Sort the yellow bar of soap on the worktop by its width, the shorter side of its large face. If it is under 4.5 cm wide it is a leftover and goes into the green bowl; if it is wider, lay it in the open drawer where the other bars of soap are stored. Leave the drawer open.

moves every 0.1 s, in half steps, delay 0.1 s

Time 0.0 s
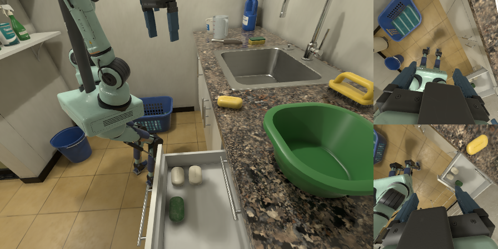C540 R477535401500600500573500431094e407491423 L449527521500600500573500431094e382499510

hold
R506504499500504500500
R515512494500510498500
R534526488501524496500
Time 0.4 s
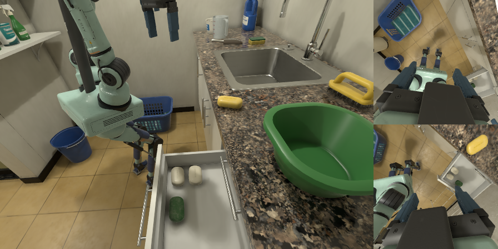C540 R477535401500600500573500431094e407491423 L449527521500600500573500431094e382499510

R557542481502538491500
R578558474503552487500
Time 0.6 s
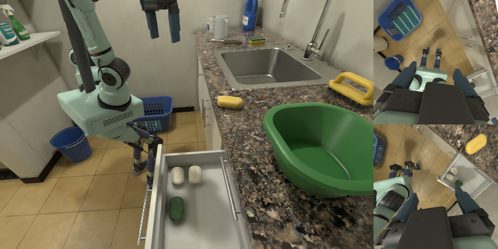C540 R479536400501600500570499428094e408491423 L449527521500600500573500431094e382499510

R595570468505564485500
R605578466504570483500
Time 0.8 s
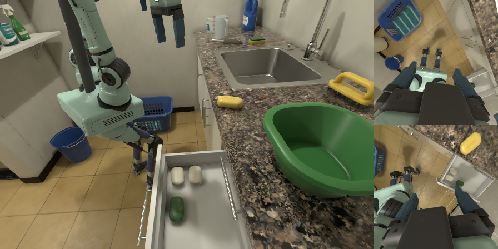C540 R484540398503600501560498420094e412491423 L449527521500600500573500431094e382499510

R608580463504574483500
R610582463504574483500
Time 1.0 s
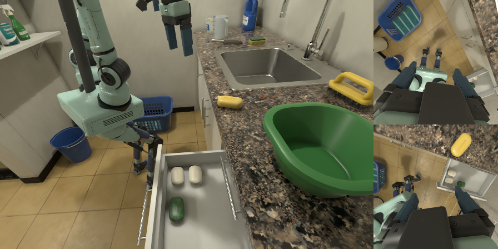C540 R492546396508600501544497410094e418491423 L449527521500600500573500431094e382499510

R610582461502574483500
R610582461502574481500
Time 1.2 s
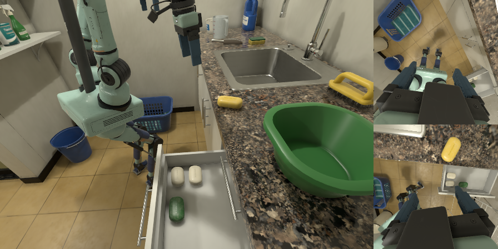C540 R499551394511599500530497405094e424491422 L449527521500600500573500431094e382499510

R612582460502574481500
R606578461504570481500
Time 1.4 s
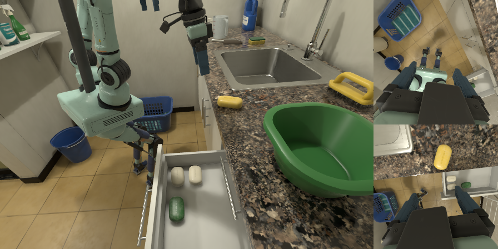C540 R509559390516599497505496400094e432493421 L449527521500600500573500431094e382499510

R599572465504564483500
R582558471503550487500
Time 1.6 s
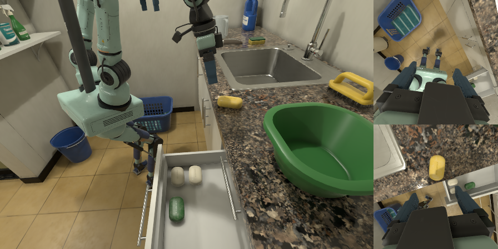C540 R518566386520598494485497401094e438495419 L449527521500600500573500431094e382499510

R561542480
R538526487
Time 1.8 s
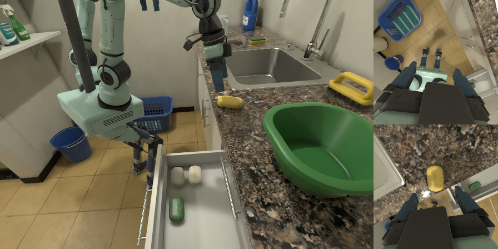C540 R525571384523597492469500405094e444497418 L449527521500600500573500431094e382499510

R519514494500504498500
hold
